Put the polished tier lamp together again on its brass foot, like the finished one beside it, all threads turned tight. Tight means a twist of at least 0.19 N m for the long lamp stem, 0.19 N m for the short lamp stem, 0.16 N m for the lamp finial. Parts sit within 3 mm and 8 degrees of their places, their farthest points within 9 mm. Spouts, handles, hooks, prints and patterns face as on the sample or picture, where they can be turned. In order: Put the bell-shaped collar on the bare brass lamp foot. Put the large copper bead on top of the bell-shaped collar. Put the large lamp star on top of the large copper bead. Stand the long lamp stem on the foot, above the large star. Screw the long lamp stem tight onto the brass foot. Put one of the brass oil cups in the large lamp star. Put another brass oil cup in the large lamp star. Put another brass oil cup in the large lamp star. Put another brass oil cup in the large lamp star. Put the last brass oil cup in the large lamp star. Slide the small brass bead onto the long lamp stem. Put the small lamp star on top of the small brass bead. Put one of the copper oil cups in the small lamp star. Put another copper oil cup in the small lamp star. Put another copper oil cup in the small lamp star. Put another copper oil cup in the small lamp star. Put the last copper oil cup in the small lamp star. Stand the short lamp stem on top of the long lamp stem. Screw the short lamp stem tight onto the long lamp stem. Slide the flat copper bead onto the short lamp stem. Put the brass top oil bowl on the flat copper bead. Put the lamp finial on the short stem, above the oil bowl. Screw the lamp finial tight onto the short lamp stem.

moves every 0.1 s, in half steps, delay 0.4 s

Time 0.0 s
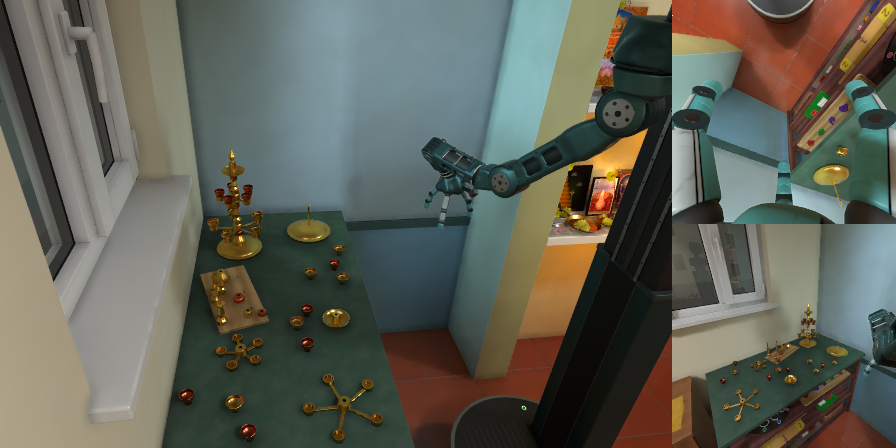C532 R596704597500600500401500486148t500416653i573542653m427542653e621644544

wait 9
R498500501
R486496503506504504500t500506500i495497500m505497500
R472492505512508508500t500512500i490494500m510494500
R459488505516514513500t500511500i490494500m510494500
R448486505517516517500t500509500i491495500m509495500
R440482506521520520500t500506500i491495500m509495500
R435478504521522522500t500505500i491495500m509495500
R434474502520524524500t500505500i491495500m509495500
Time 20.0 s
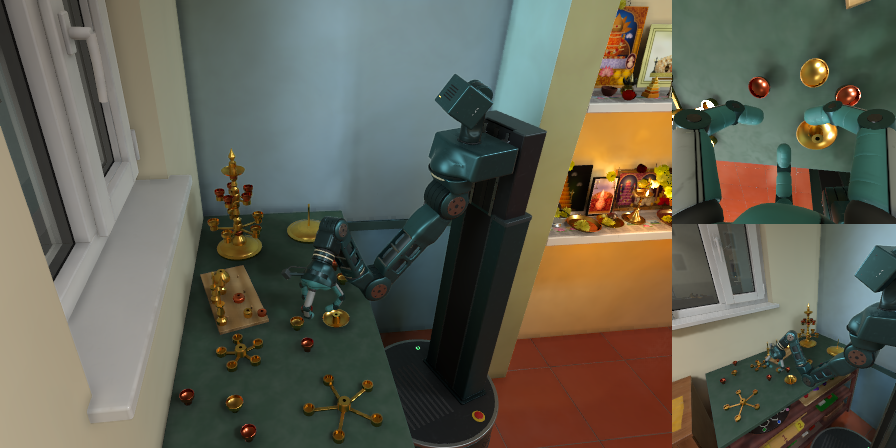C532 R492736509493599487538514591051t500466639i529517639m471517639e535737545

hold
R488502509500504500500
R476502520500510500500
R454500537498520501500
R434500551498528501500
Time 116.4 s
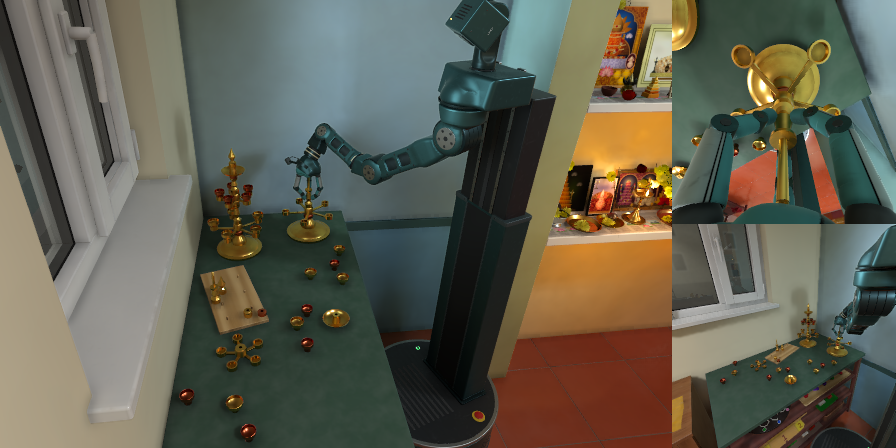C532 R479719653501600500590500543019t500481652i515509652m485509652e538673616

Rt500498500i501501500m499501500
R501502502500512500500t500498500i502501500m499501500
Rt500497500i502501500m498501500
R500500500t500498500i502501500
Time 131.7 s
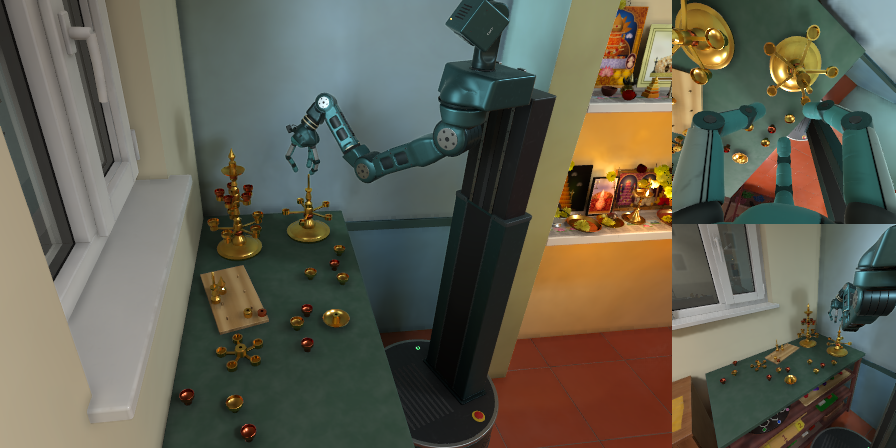C532 R476686640500600500597500524051t500466652i530517652m471517652e532670613

R521554406500482500500
R529560409499482498500
R536562415497482499500
R542564421498484501500
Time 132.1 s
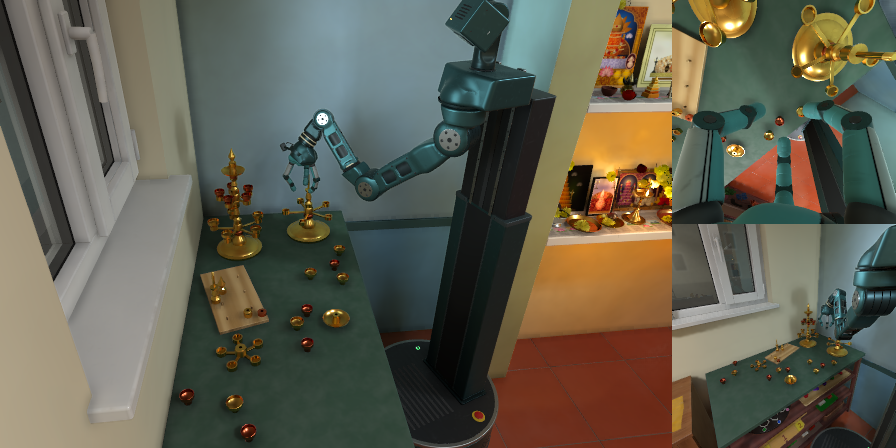C532 R476694618500600500592500539051t500466652i530517652m471517652e533680600

R550564425500484500500
R556566429500486500500
R560566434499486498500
R564566439497486499500
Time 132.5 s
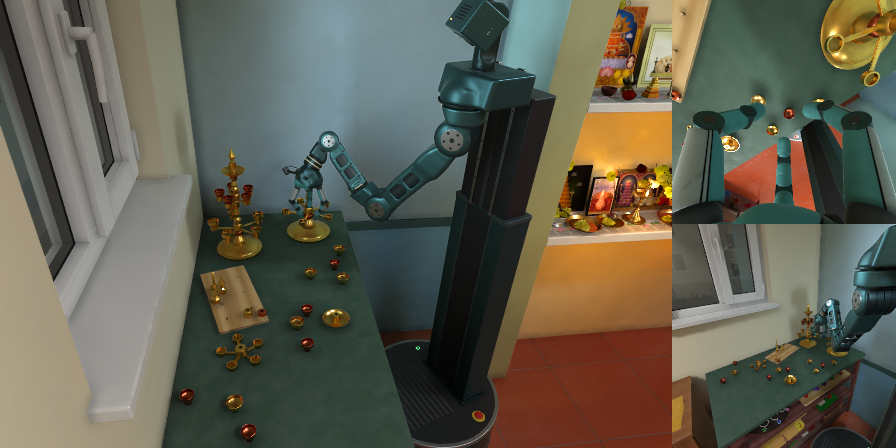C532 R483707600500600500586500550051t500466652i530517652m471517652e541691588

R565566442498486501500
R568566448500486500500
R566564455500488500500
R552560467499490498500
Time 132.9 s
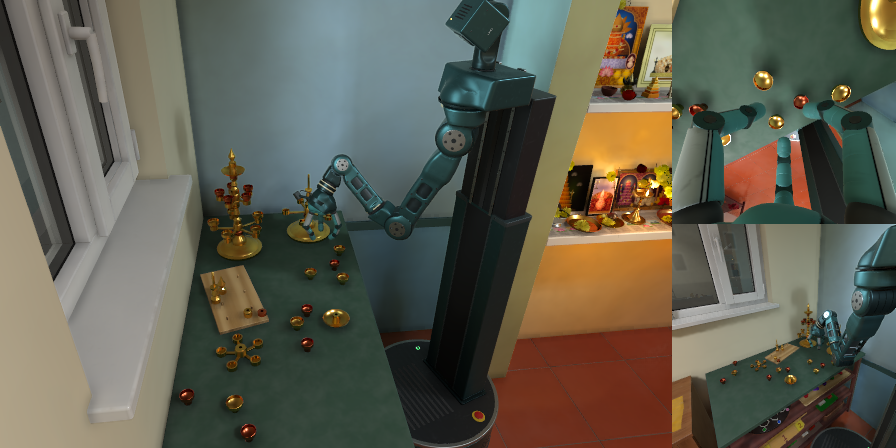C532 R495721585500600500580500559051t500466652i530517652m471517652e556701578

R534554478499494498500
R517542489500496500500
R507530497
R502516499
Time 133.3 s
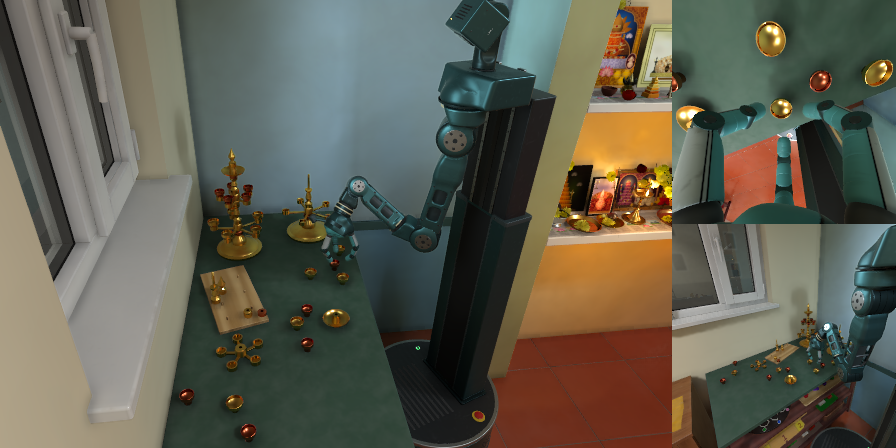C532 R509734575500600500575500567051t500466652i530517652m471517652e576707569

hold
hold
hold
hold
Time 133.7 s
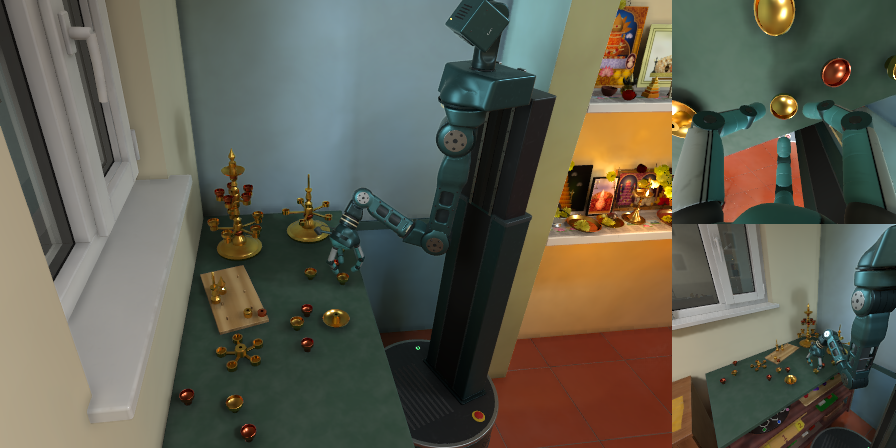C532 R512742573500600500573500569051t500466652i530517652m471517652e584708567

hold
R499514503
R499528503
R500536500
R500536500t500502500i498499500m502499500
R502532499t500507500i493496500m504498500
R502526499t500509500i491495500
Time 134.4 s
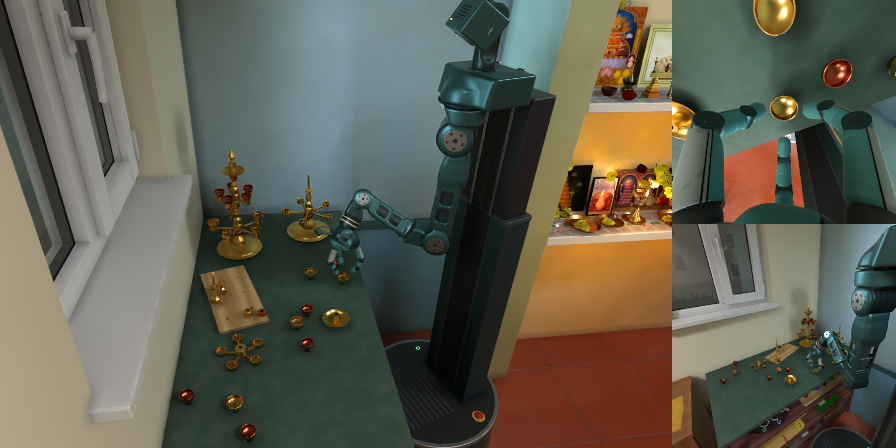C532 R512743573500600500573500569051t500466652i530517652m471517652e584708566

R500514500t500504500i496498500m504498500
Rt500504500i496498500m504498500
Rt500498500i501500500m504498500
Rt500501500i498499500m502499500
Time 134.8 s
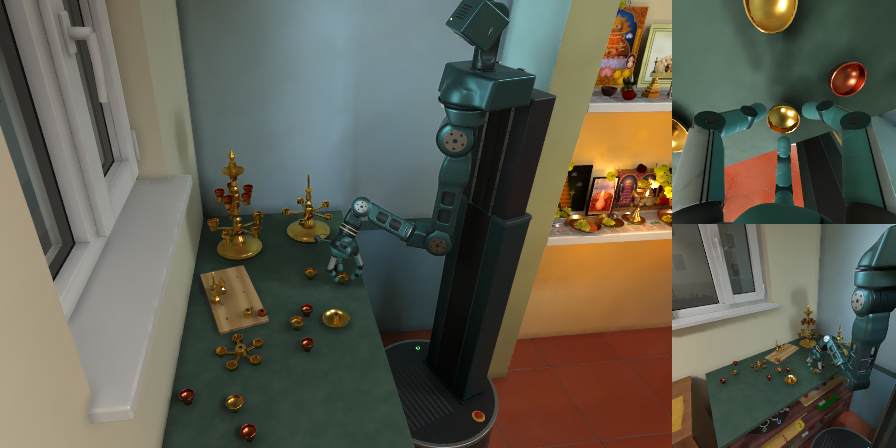C532 R512751573500600500573500569047t500469652i528516652m473516652e586708566

Rt500504499i494496498m505497498
Rt500508497i490494496m509495496
Rt500506498i492496497m507496497
Rm507496497
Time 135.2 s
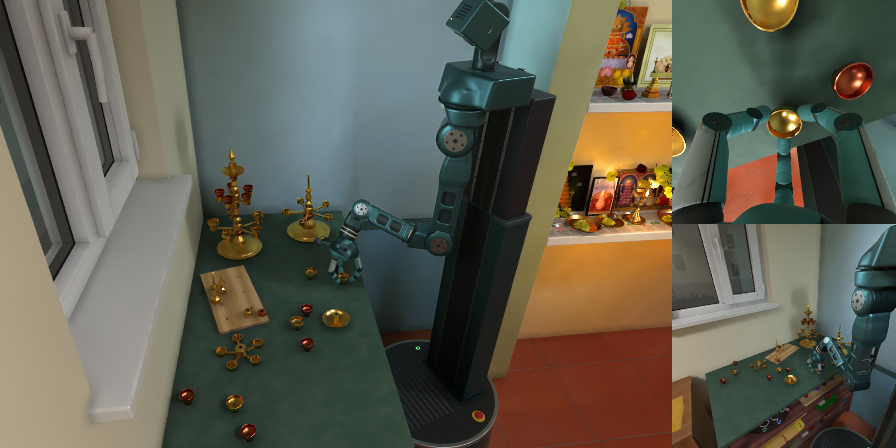C532 R512752573500600500573500569038t500473652i523514652m476514653e587708566

R500498500
R498482501500502500500i492496497
R491466505498504501500m507496497
R476450520500510500500t500506498i492495497m508496497
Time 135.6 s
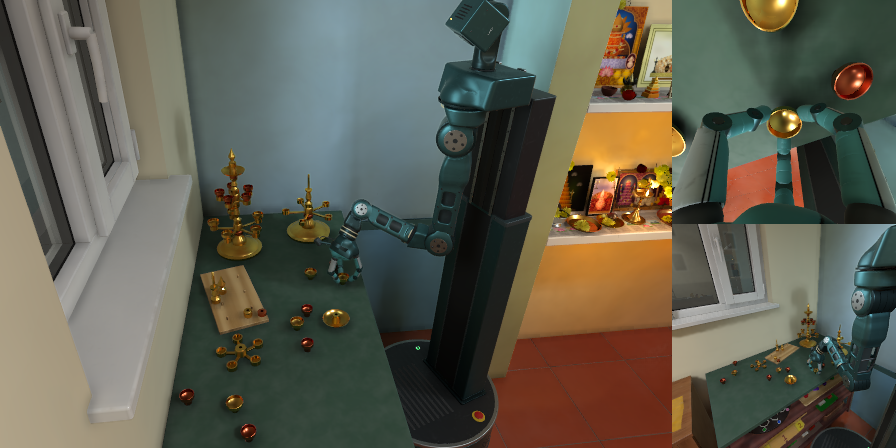C532 R512753573500600500573500569036t500474652i523513652m477513652e587708566

R458444536500516500500i491495496m508495497
R441442551500522500500t500507497i490494495m509495496
R432446561499526498500t500508497i489494495m510494496
R428450569499526498500
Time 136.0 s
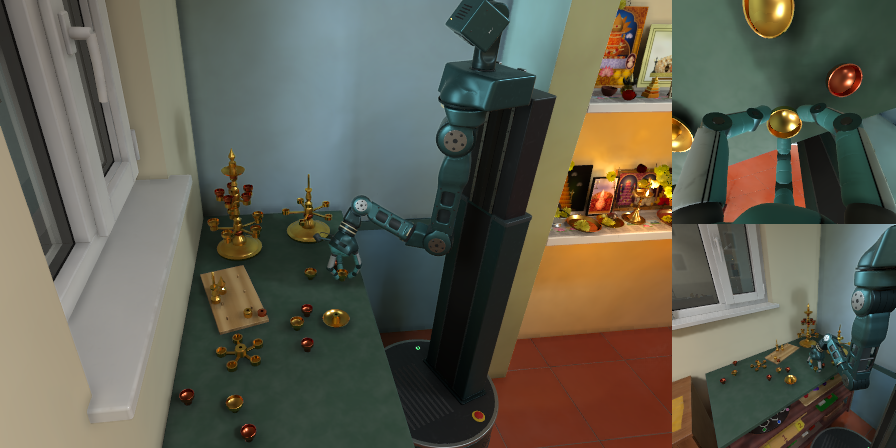C532 R511748574500600500574500567036t500474652i523513652m477513652e586708566

R430454573500524500500
R431456576503524501500
R434458577503524501500
R435462581501524502500
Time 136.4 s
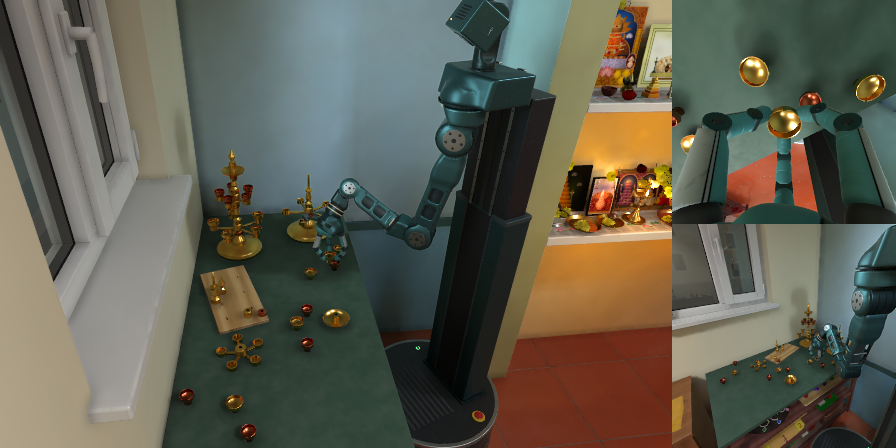C532 R498736585500600499584500554035t500475652i522513652m477513652e571706572

R437464585500524500500
R440466588500524500500
R442468589503524501500
R448472591503522501500
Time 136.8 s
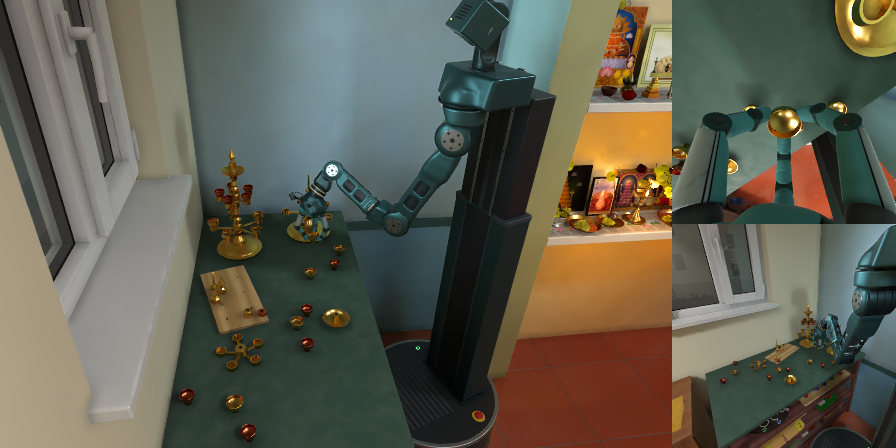C532 R484727601500600500592500538035t500475652i522513652m477513652e555700581

R451472594501522502500
R454476597501522502500
R456482597501522502500
R461490593503520501500
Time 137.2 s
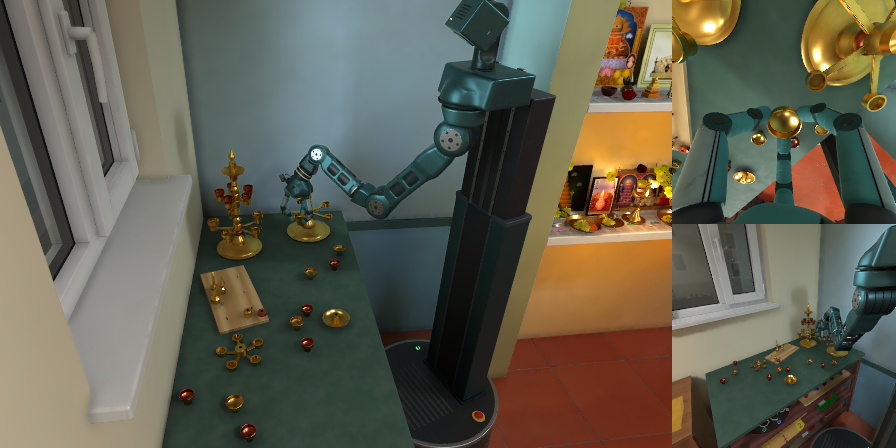C532 R471721619501600500598499522035t500475652i522513652m477513652e542691591

R468500583503518501500
R479514562503514501500
R487526539501510502500
R493532516
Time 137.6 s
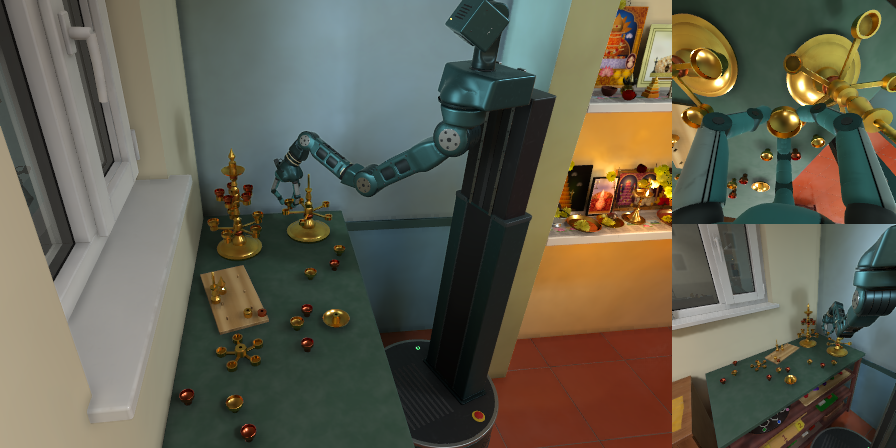C532 R461716639500600499600500506035t500475652i522513652m477513652e532677603

R497526503
R499516498i489495496m510495496
hold
hold
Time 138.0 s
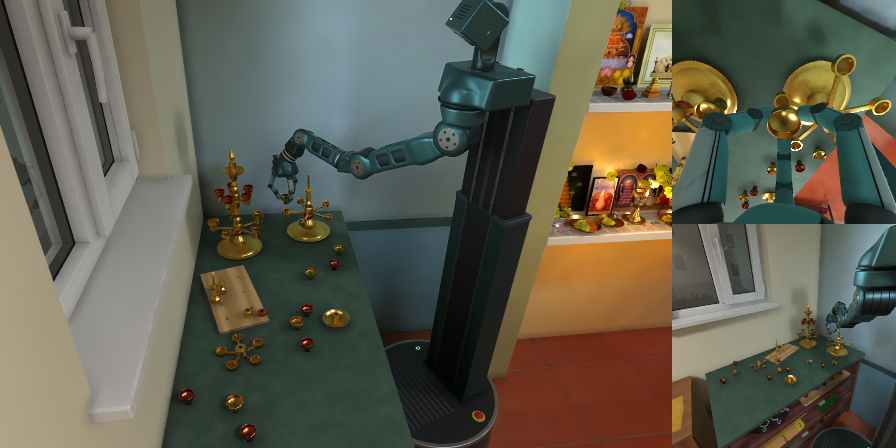C532 R457720651500600499600500496035t500475652i522513652m477513652e527665611

Ri489495495m510495496
Ri489495495m510495496
Ri489495495m510495496
Ri489495496m510495496
Ri489495496m510495496
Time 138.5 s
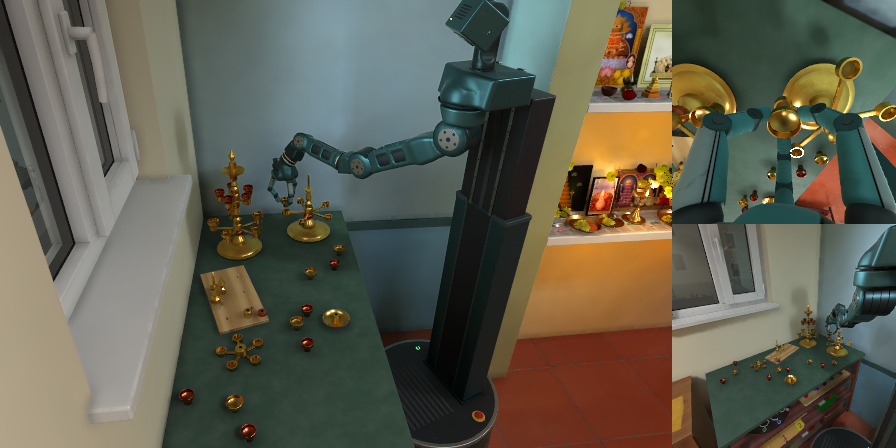C532 R457723651500600500600500497035t500475652i522513652m477513652e527665611

R500500500i489495496m510495496
R500508500502500499500i489495496m510495496
R499516498i489495496m510495496
R499520496i489495496m510495496
R499520498t500506498i491497497m507496497
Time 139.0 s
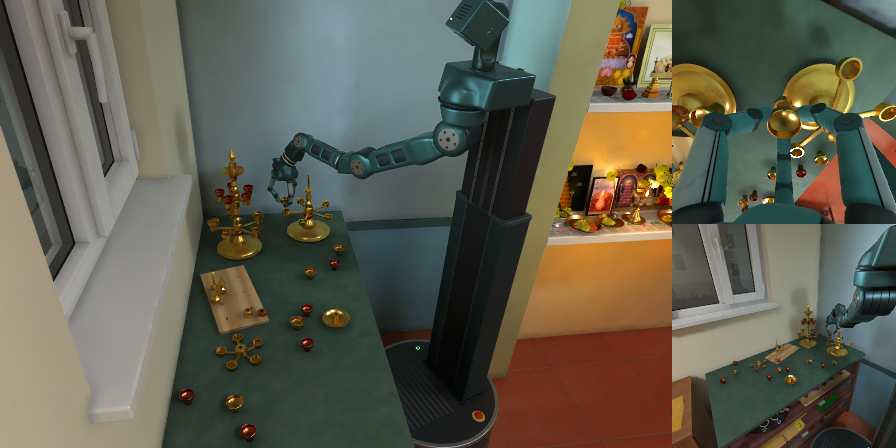C532 R457723651500600500600500497035t500475652i522513652m477513652e527665611

R498518501t500502499i497499499m503499499
R500516500t500499500i501500500m499500500
R500508500t500499500i501501500m499501500
Rt500498500i501501500m498501500
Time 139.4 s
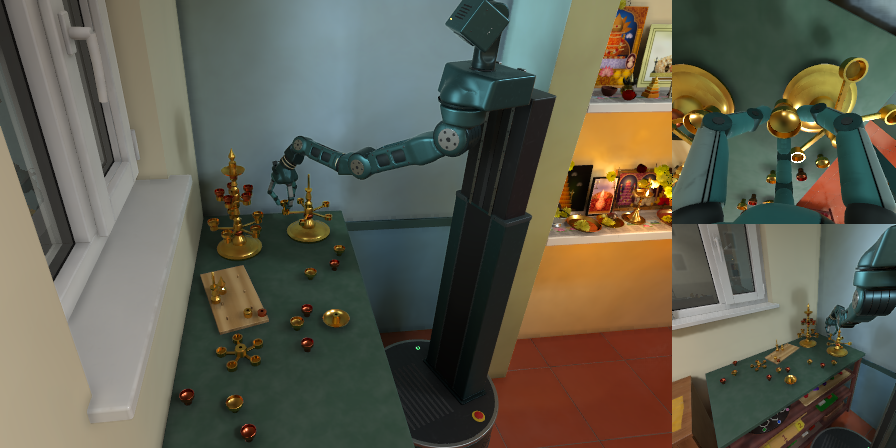C532 R457726651500600501600500497035t500475652i522513652m477513652e527665610

Rt500498500i502501500m498501500
Rt500495500i504502500m496502500
Rt500495500i504502500
hold
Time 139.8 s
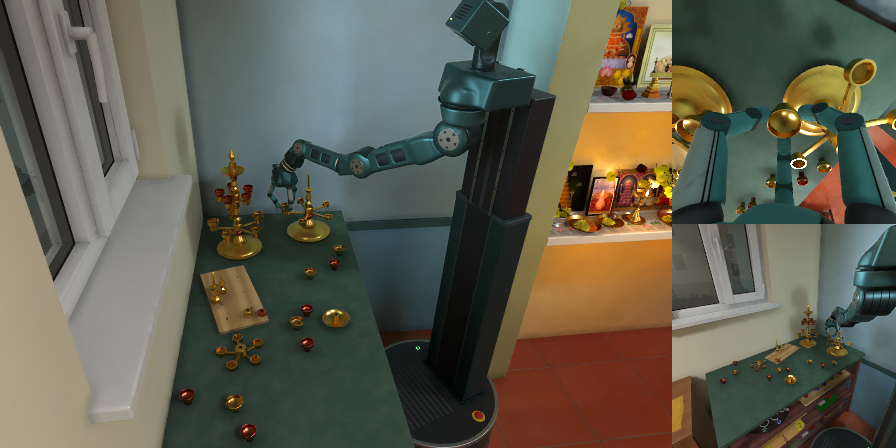C532 R457729651500600501600500497039t500473652i524514652m475514652e527665611

Rt500498500i502501500
hold
R500498500
R500482500m499500500
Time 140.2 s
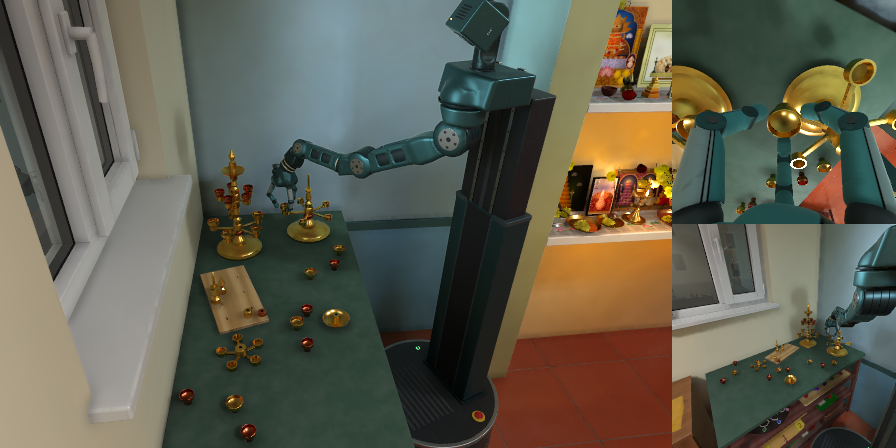C532 R457729651500600501600500497048t500468652i528516652m472516652e527665611

R501466497
R504458481500498500500
R508462460500494500500
R516470431500490500500
R525482411499488498500
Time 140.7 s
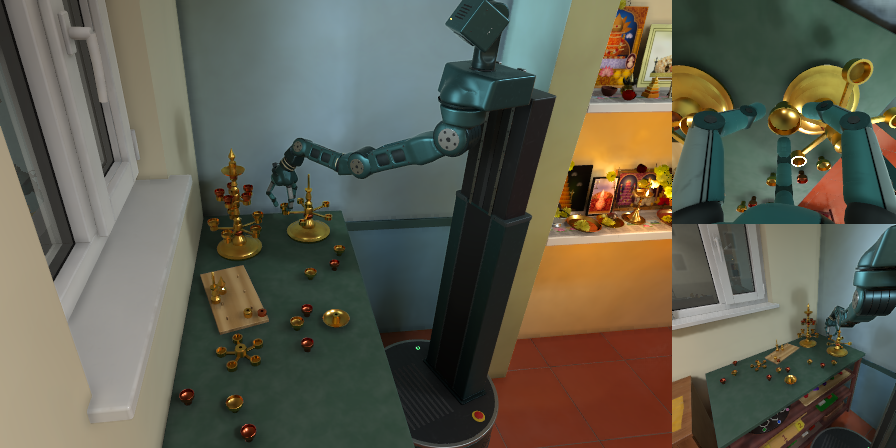C532 R456726651500600501600500497050t500467652i529517652m471517652e527665610

R538496399499488498500
R549504401499488498500
R566514410499490498500
R578520425497492499500
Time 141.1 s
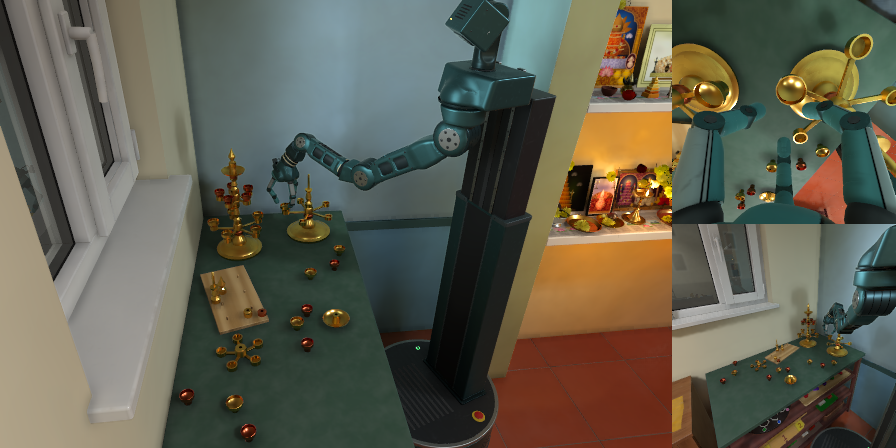C532 R459719641500600501600500502050t500467652i529517652m471517652e530673606

R591528441
R597532458497500499500
R602538475499506498500
R603540490499512498500
